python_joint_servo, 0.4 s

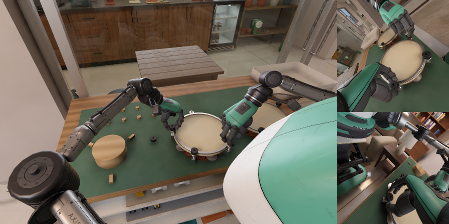R joints 111 54 -78 109 123 -78 -48, 473 -94 100, -1 -1 -100, -27 96 -1, 31, tips 15 24 125, 24 70 125, 6 70 125, -10 40 66, -22 39 60. L joints 117 46 -90 90 118 -67 -39, 598 98 82, -1 1 -100, -18 98 1, 16, tips 17 -32 124, 25 -62 125, 6 -64 126, -10 -40 59, -21 -40 53. Torso joints 112. Base. Camera 112 214 569, 75 -16 -64, -21 -98 -1
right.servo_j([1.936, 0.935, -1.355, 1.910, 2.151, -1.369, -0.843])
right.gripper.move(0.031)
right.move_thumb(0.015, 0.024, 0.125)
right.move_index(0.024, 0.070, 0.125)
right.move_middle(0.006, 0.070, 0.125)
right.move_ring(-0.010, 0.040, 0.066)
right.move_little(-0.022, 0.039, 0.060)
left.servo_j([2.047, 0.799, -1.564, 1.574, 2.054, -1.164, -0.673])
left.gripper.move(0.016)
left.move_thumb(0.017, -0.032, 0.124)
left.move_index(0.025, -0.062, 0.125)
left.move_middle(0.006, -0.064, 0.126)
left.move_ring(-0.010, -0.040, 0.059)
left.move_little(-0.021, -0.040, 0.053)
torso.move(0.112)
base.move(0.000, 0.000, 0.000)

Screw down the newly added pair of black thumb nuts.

right.servo_j([1.908, 0.762, -1.333, 1.718, 2.243, -1.644, -1.250])
right.move_index(0.024, 0.069, 0.125)
right.move_little(-0.022, 0.039, 0.059)
left.servo_j([1.989, 0.466, -1.501, 1.064, 2.237, -1.743, -1.565])
left.gripper.move(0.001)
left.move_thumb(0.017, -0.054, 0.116)
left.move_index(0.023, -0.052, 0.122)
left.move_middle(0.005, -0.052, 0.121)
left.move_ring(-0.010, -0.040, 0.057)
left.move_little(-0.021, -0.041, 0.052)
